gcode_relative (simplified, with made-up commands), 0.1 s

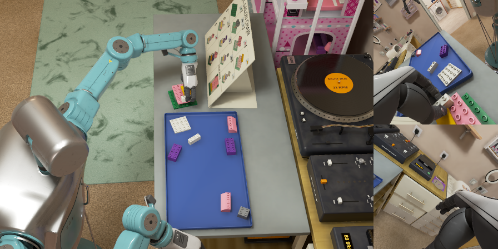R 532 -132 249, 0 0 -100, 100 0 0, 96, tips 15 -12 123, 21 106 124, 4 106 125. L 407 601 53, -2 -6 -100, -41 91 -5, 10, tips 16 -34 124, 20 -59 125, 4 -59 125. Base. Camera 614 -685 1500, -10 62 -78, 98 18 2

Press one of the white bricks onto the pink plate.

T2 G91 G1 X0.5 Y-0.6 Z1.1 A0.0 B0.0 C0.0 S10.0
T2 M100 (index) 0.0 -2.2 0.1
T2 M100 (middle) 0.1 -2.2 0.0
